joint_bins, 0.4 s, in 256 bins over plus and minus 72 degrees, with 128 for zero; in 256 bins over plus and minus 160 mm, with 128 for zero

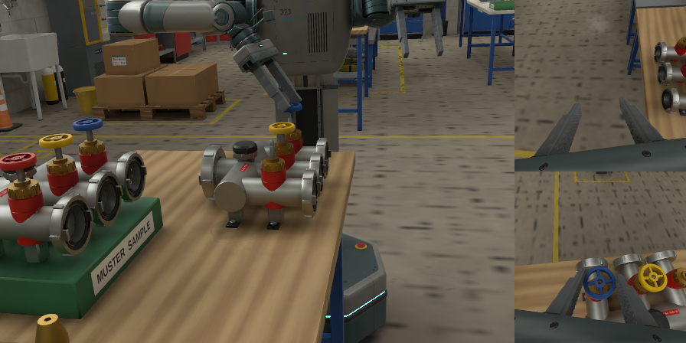R joints 97 40 -94 108 -87 52 4, 642 -48 213, 25 54 -80, 91 -42 0, 56. L joints 121 58 -104 133 74 -79 -102, 584 278 312, 61 1 -79, 3 -100 0, 70. Torso joints 692. Base. Camera 1989 -26 513, -94 -8 -33, -6 100 -6

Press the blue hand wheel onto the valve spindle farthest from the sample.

126 128 127 128 127 127 126 92 128 128 128 128 128 128 128 139 128 128 128 128
